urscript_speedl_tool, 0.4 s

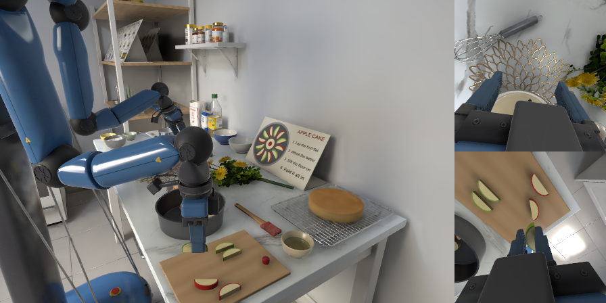R -62 385 485, 1 100 0, 2 -1 -100, 19. L -217 346 1209, 31 92 23, 61 0 -79, 94. Base. Camera 502, 0 34 94, 100 0 0

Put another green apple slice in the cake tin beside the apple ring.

speedl(in_tool([-0.047, -0.159, -0.004, 0.01, 0.00, 1.49]), a=5) # right
rq_move(212) # right
speedl(in_tool([0.000, 0.000, 0.000, 0.00, 0.00, 0.00]), a=5) # left
rq_move(0) # left
set_base([0.000, 0.000, 0.000])
